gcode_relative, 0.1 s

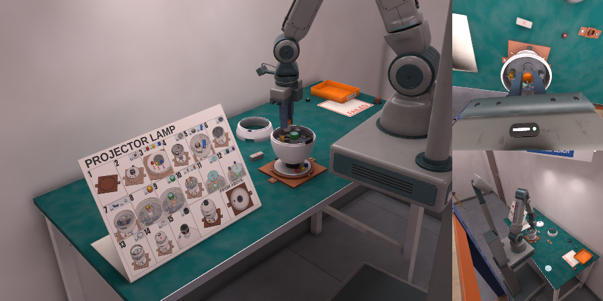R 364 139 157, -1 0 -100, 12 -99 0, 21. Base. Camera -411 1208 790, 61 -63 -48, -74 -67 -5

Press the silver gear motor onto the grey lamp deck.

G91 G1 X-0.1 Y-0.7 Z-5.4 A0.0 B0.0 C0.0 S0.0
